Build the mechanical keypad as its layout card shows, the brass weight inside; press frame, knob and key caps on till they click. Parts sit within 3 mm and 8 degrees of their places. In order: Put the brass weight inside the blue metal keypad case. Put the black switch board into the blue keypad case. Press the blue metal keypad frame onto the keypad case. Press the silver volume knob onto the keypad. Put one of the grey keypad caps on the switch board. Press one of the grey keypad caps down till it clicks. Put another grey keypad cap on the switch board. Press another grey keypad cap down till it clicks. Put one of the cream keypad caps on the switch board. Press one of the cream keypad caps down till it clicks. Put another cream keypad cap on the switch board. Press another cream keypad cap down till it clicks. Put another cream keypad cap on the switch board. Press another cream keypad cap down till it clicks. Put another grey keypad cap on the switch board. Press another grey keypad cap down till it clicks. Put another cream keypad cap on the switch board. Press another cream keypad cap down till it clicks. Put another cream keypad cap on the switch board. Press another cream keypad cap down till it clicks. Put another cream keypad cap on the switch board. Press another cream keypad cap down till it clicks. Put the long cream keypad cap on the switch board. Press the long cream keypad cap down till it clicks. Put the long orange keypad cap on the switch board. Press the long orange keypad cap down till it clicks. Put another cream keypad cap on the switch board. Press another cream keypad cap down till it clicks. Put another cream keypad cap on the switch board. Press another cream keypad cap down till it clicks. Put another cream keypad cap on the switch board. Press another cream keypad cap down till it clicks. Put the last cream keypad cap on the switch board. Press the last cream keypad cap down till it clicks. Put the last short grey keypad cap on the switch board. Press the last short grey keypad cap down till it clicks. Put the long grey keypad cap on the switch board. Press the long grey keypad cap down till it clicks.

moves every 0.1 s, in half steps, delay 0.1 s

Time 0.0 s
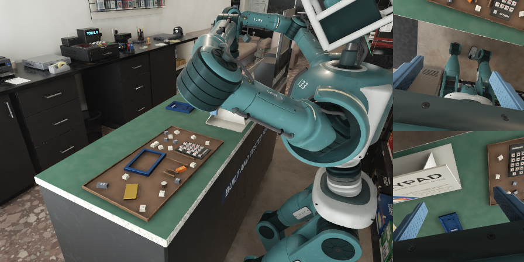C529 R532578530499600500454500411110e605534546 L518577426500600501546499589110e505534353

hold
R500494500 L500494500
R500480500e500482500 L500480500e500482500
R500462500e500464500 L500462500e500464500
R500452500e500454500 L500452500e500454500
R500454500e500456500 L500454500e500454500
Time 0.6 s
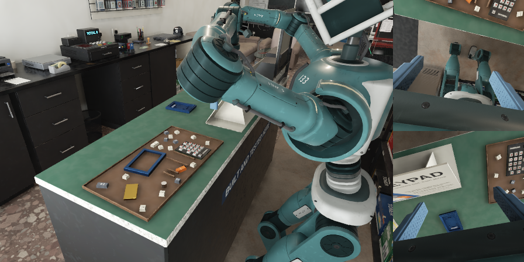C529 R532572530499600500454500411110e605531546 L518571426500600501546499589110e505530353

R500462500e500458500 L500462500e500458500
R500478500e502470501 L500478500e498472499
hold
hold
hold
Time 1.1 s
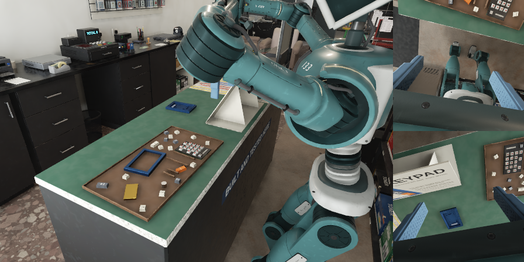C529 R532566530499600500454500411110e605522546 L518565426500600501546499589110e505522353

hold
hold
B500500502
B500498508
B499497516
B498495525
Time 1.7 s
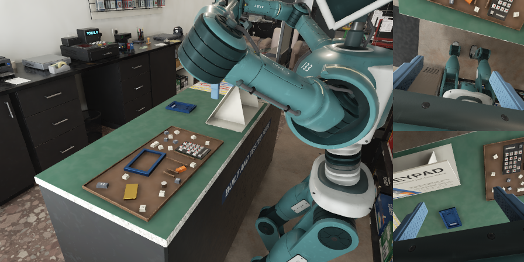C529 R531566529499600500455500411110e604522546 L518565425500600501545499589110e506522352

B498493533
B498491541
B497490548
B497489554
B497488561
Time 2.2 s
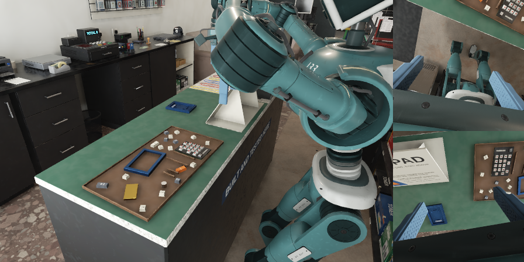C529 R519566520499600500468500405110e591522548 L521565416500600501532499595110e518522343

B497487567
B496486572
B496484576
B496483579
B496483582
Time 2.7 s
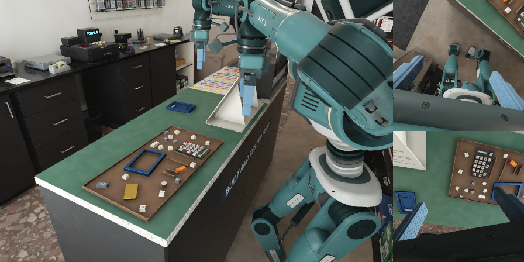C529 R502565501499600500494500400110e565522546 L531565400500600501506499600110e545522329

B496483584
B496483586
B496483587
B495483586
B495482584
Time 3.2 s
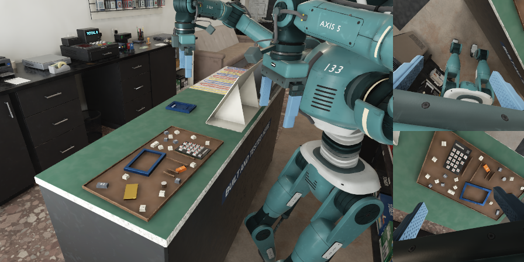C529 R489566472500600500525500403110e535522535 L546565385499600501475499597110e581522322

B496483582
B496484579
B496485576
B496485571
B497486566
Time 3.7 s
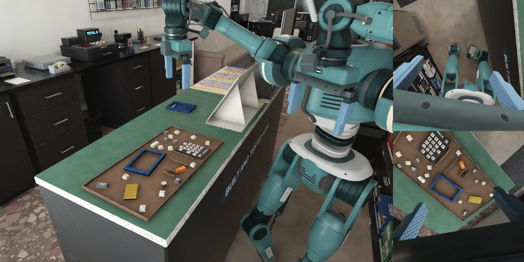C529 R485566443500600500551500414110e511522516 L565565377499600500449499586110e617522326

B497488560
B497489554
B497491547
B498492540
B498494532
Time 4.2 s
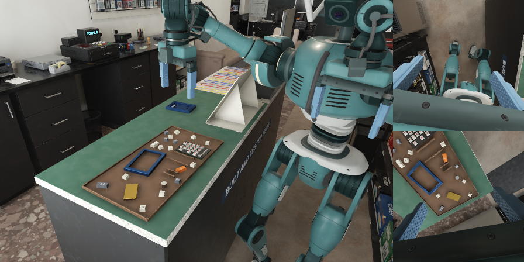C529 R487565422500600500568500427110e496522496 L580565374499600500432499573110e644522337

B499495524
B499497516
hold
hold
hold
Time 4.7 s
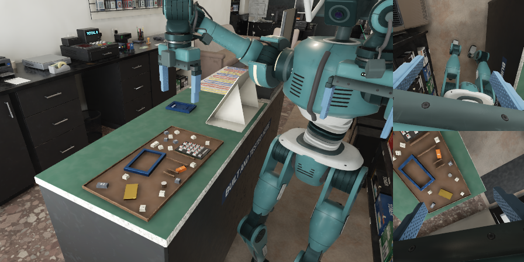C529 R488566416500600499572500431110e493522491 L583565373499600500428499569110e650522340

hold
R496512501500510500500
R489530503500522500460
R479558506500540500460
R470582507500558500460
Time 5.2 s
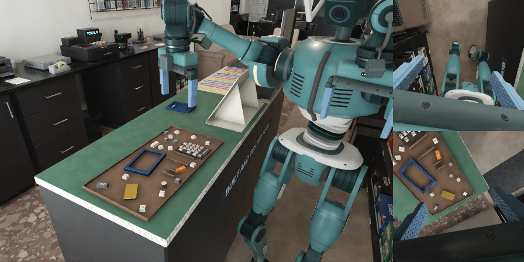C529 R487570417500600499564500423103e493523492 L583565373499600500428499569110e650522340

R461604508500576500460e487530506
R457618509500586500461e486536504
R456624511500590500500e485540499
R456624511500590500500e487538496
R459612510500582500500
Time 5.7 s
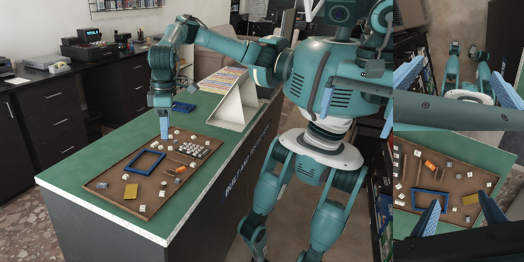C529 R476599419500600500497500400058e489532493 L583565373499600500428499569110e650522340

R466596508500570500500
R475568506499550502500e491540497
R485540506499530502500e493532502
R493518502499514502500
hold
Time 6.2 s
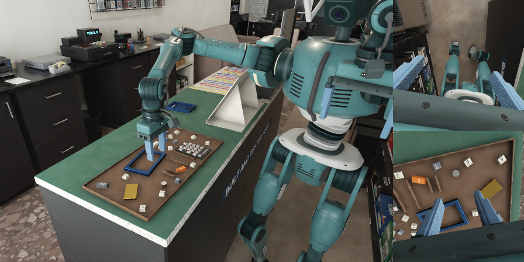C529 R470618421500600500452500413051e487541491 L583565373499600500428499569110e650522340

R500500500500500500500
hold
R498500499500502500500
R489506494500514500500
R477516488500530500497
R454532479500558500500
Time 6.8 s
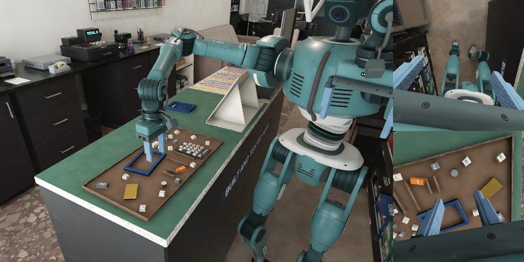C529 R469618421500600500448500415051e486542491 L583565373499600500428499569110e650522340

R434548470500584500500
R423560464502596501500
R425564465501594503500
R446554474499570502500
R465538484499544502500
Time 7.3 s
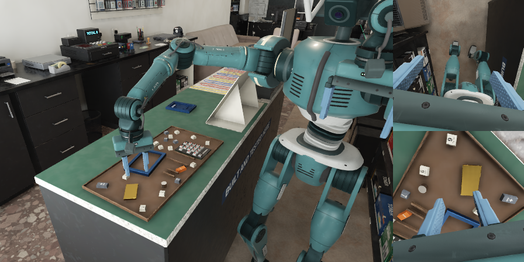C529 R453631413501600501405501469048e486551475 L583565373499600500428499569110e650522340

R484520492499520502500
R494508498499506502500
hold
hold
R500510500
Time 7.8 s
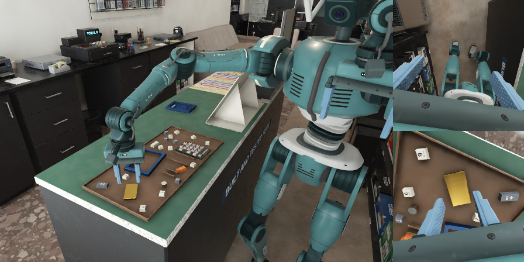C529 R448636411500600500401500489048e487556469 L583565373499600500428499569110e650522340

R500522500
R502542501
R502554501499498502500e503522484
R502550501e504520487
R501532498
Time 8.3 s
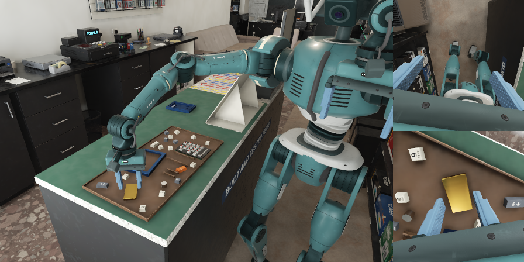C529 R448644411500600500401500488048e488559468 L583565373499600500428499569110e650521340

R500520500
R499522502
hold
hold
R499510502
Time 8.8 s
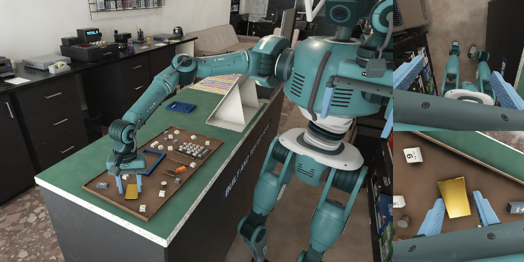C529 R448646411500600500401500488048e488561467 L584565374499600500428499569110e650522340

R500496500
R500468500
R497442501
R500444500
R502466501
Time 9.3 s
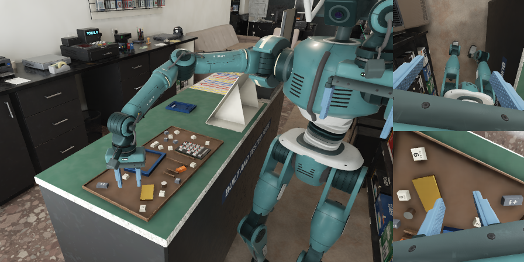C529 R448638411499600500401499488048e487555469 L583565374499600500428499569110e650522340

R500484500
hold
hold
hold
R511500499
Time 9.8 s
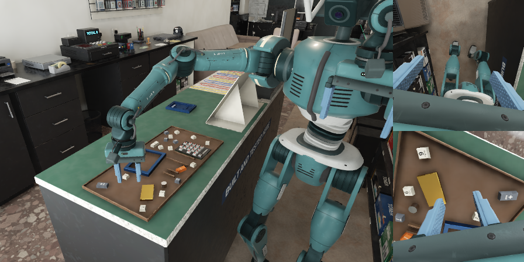C529 R448636411499600500401499488048e487554470 L583565373499600500428499569110e650522340

R526500498
R547496497500502500500
R560496497500504500500
R551500498
R534506499
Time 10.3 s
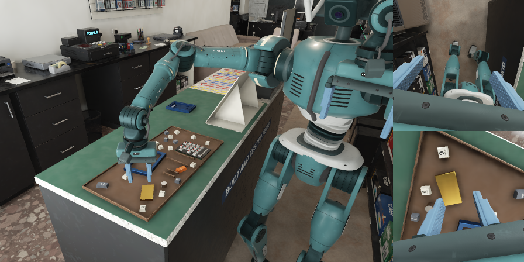C529 R459635411499600500401499490048e487551474 L583565373499600500428499569110e650522340

R515504499
hold
R500500500
hold
R500502500
R500512500
R500524500500502500500
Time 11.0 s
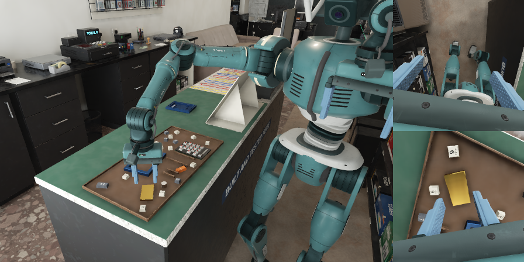C529 R462636410499600500401500490048e487550475 L583565373499600500428499569110e650522340

R502544501
R502556501
R502550501
R500534500
R500518500
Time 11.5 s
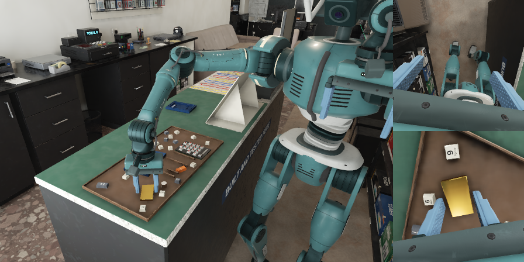C529 R462646411500600500400500491048e487556472 L583565373499600500428499569110e650522340

R500508500
R500508500
hold
hold
R500508500500500500481
hold
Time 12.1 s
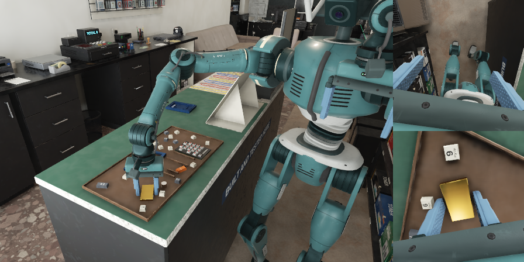C529 R462648410499600500400499491048e487557472 L583565374499600500428499569110e650522340

hold
R499508502
R499500502
R499484502
R484472518500502500500
R456466544
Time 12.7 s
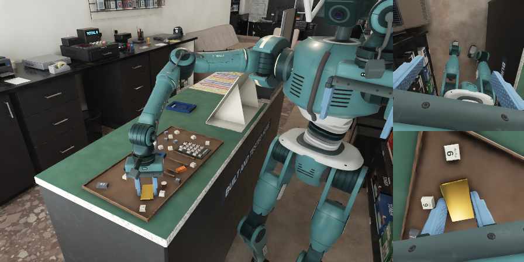C529 R462648411500600500400500491040e487557472 L583565373499600500428499569110e650522340

R431472576501504498500
R417480597501506498500
R419486610500510500500
R427490619500512500500
R435492626500514500500
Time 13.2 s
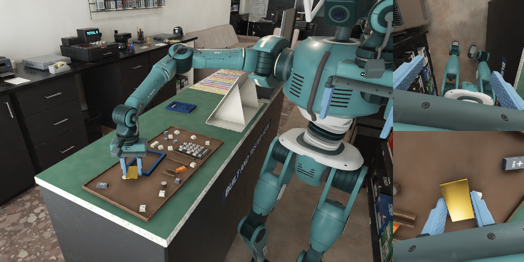C529 R445641430500600500400500495040e485555486 L583565373499600500428499569110e650522340

R447494630500518500500
R458494634500522500500
R469494637502524501500
R477494640502528501500
R485496640500532500500
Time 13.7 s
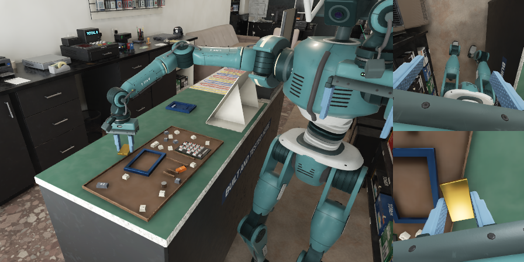C529 R432640465500600500401500513040e487556507 L583565373499600500428499569110e650522340

R492496639500536500500
R500496639500538500500
R504496640502542501500
R510496642502546501500
R515496640500548500500
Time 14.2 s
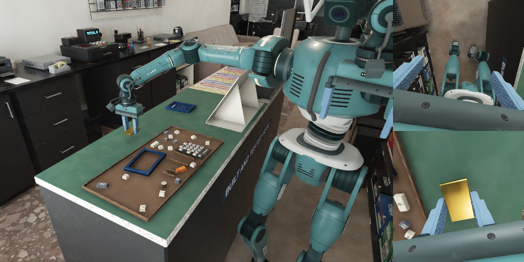C529 R430639505500600500412500548040e498558531 L583565373499600500428499569110e650522340

R519496639500552500500
R526498637500556500500
R533498637500558500500
R540498635500560500500
R549498632503562499500e547512543
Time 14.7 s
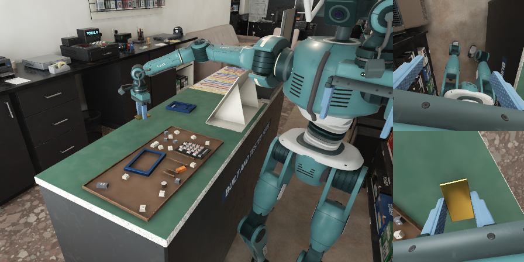C529 R435638538500600499442500581040e507559542 L583565373499600500428499569110e650522340

R559498627503564499500e553514545
R570500620500566500500e558512547
R578500614500564500500e563508544
R588500609500562500500
R590502597500558500500
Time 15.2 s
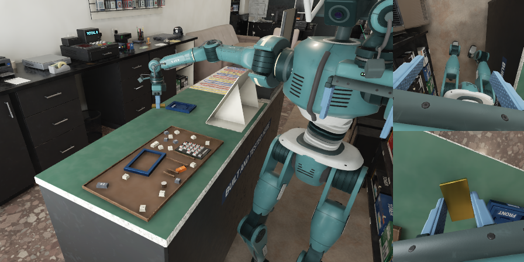C529 R451639571500600500496500600040e521562554 L583565373499600500428499569110e650522340

R590502585503552499500
R572504562503540499500
R550508540500526500500
R526508517500514500500
R511504506
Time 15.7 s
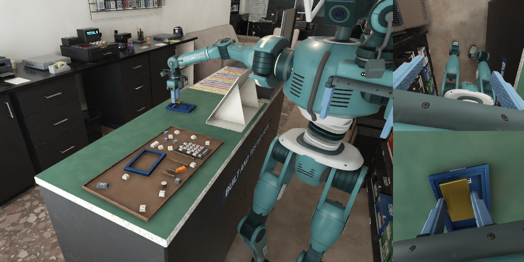C529 R471640591500600500537500593040e536561561 L583565373499600500428499569110e650522340

hold
R500498500
hold
R503500499e506508502
R508504494
R518512489
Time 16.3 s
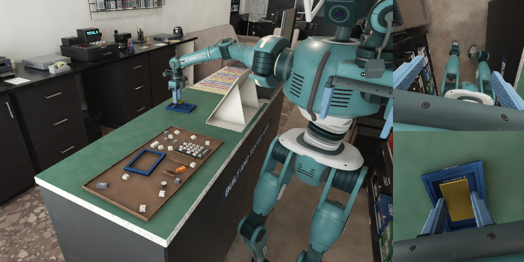C529 R473641591500600500539500592040e538561562 L583565373499600500428499569110e650522340

R530524485500498500500
R527528488
R515524494
R503518497500500500500
R500510500
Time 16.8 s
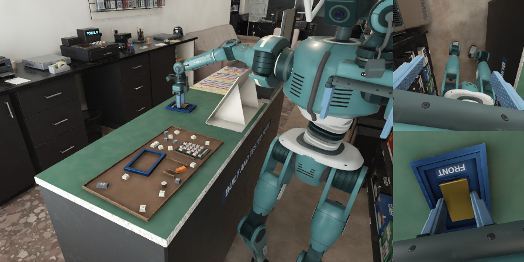C529 R478646589500600500538500593040e543562563 L583565373499600500428499569110e650522340

R500506500
R500504500
hold
R500502500
hold
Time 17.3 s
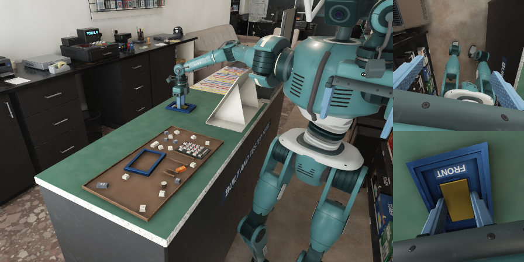C529 R478648589499600500538500592040e543563563 L583565373499600500428499569110e650522340

hold
R500504500501500498510
R500504500501500498507
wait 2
R497496497
R497482497
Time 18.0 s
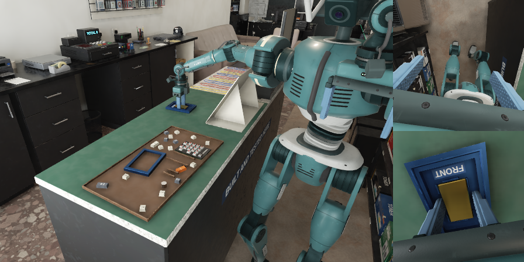C529 R478648589500600501538500592046e542563563 L583565373499600500428499569110e650522340

R502468480
R510462444500502500500
R516466408500504500540e545468511
R516474381500506500540
R518482369500506500540
